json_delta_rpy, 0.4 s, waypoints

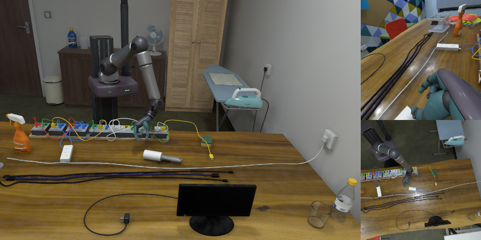R 564 25 861, 66 -14 -74, -26 -96 -6, 19, tips 15 23 124, 15 71 126, 6 43 74, -10 40 66, -21 39 59. Base. Camera 1818 -510 1647, -77 48 -43, 50 87 7

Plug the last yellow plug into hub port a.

{"arm": {"position": {"x": 0.3, "y": 1.8, "z": -0.4}, "rotation": {"roll": -0.1, "pitch": 0.0, "yaw": 0.0}, "thumb": {"thumb_x": 0.1, "thumb_y": -0.2, "thumb_z": 0.0}, "index": {"index_x": -0.1, "index_y": 0.1, "index_z": 0.0}, "middle": {"middle_x": -0.1, "middle_y": 0.1, "middle_z": 0.4}, "ring": {"ring_x": -0.1, "ring_y": 0.2, "ring_z": -0.6}, "little": {"little_x": 0.3, "little_y": -0.1, "little_z": 0.0}}, "base": {"forward": 40.8, "left": 79.7, "turn_left": 0.0}}
